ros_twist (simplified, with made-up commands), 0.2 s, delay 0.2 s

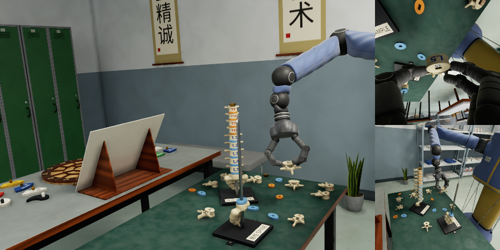R 557 -113 177, -25 31 -92, -93 -35 13, 40, tips 0 -33 159, 15 34 161, -15 24 158. Base. Camera 56 1116 596, 62 -77 -18, -79 -61 -7

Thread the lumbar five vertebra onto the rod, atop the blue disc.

twist: {linear: {x: 0.014, y: 0.056, z: 0.172}, angular: {x: -0.08, y: -0.04, z: -0.81}}
gripper: {position: 0.025}
thumb: {thumb_x: 0.000, thumb_y: 0.000, thumb_z: 0.000}
index: {index_x: 0.000, index_y: 0.000, index_z: 0.000}
middle: {middle_x: 0.000, middle_y: 0.000, middle_z: 0.000}
cmd_vel: {linear: {x: 0.000, y: 0.000}, angular: {z: 0.00}}
